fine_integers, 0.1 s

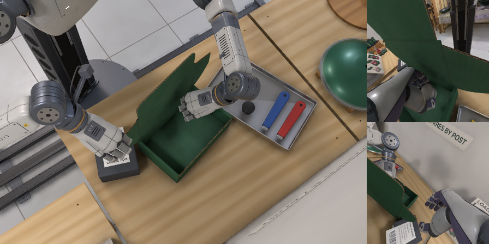R 422 -243 283, -1 17 -98, 100 8 0, 44, tips 15 18 124, 21 77 125, 4 76 125, -12 77 122, -28 79 109. L 501 20 114, -14 15 -98, 66 75 2, 30, tips 16 -22 124, 21 -68 125, 4 -67 125, -13 -63 121, -28 -85 109. Base. Camera 701 -423 1238, -16 31 -94, 82 57 5
42158,-24272,28314,-20467,-22072,-1808,4356,1520,1779,12420,2097,7664,12522,407,7607,12524,-1244,7734,12181,-2761,7853,10930,50052,1978,11383,-10388,-27636,-1407,3030,1556,-2225,12431,2075,-6822,12502,372,-6687,12533,-1250,-6265,12144,-2786,-8525,10917,0,0,0

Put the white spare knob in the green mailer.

42153,-24282,28315,-20467,-22072,-1809,4386,1530,1748,12424,2094,7669,12519,407,7532,12544,-1247,7791,12174,-2705,7912,10946,49981,2051,8795,-10370,-27637,-1407,1494,1556,-3024,12229,2077,-6419,12401,427,-6216,12438,-1261,-6332,12147,-2786,-8497,10915,-1,-8,-1
